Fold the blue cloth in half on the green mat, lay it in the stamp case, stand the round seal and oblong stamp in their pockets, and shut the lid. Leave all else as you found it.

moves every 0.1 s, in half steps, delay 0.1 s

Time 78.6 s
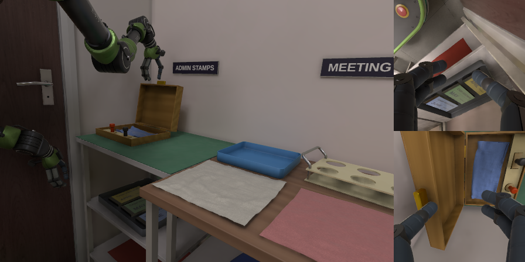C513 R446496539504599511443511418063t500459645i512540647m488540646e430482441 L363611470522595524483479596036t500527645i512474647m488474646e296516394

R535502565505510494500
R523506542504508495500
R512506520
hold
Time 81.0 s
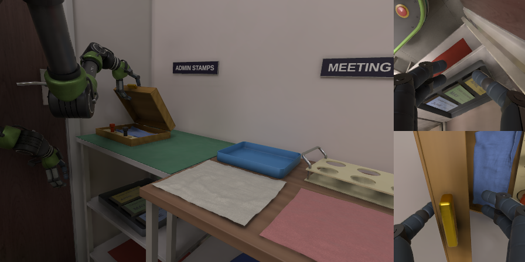C513 R422519515537580547450560437063t500460645i512540647m488540646e413522399 L363611470522595524483479596036t500527645i512474647m488474646e296516394

R447568432514500489500
R451574437511500493500
R457580445507502495500
R464586453
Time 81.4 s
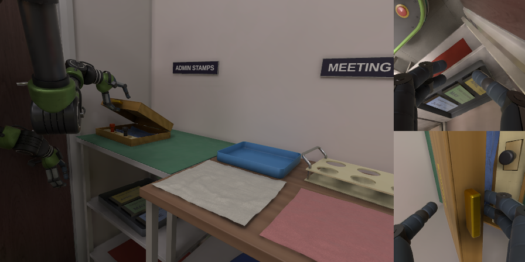C513 R414529504542574553454568442064t500459645i512540647m488540647e413527388 L363611470522595524483479596036t500527645i512474647m488474646e296516394

R472584462501500498500
R479580472
R488564483501500498500i500499500
R493548489m500499500
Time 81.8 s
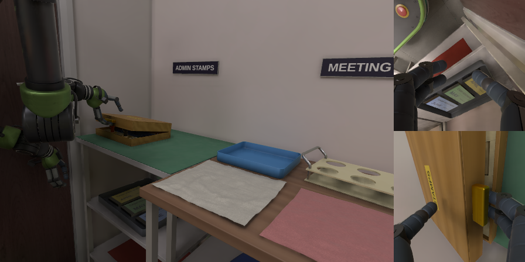C513 R408544497543572555455569444065t500459645i512541647m488541647e414529380 L363611470522595524483479596036t500527645i512474647m488474646e296516394

R498532493
R499520494i500499500
R500512497m500499500
R501510498
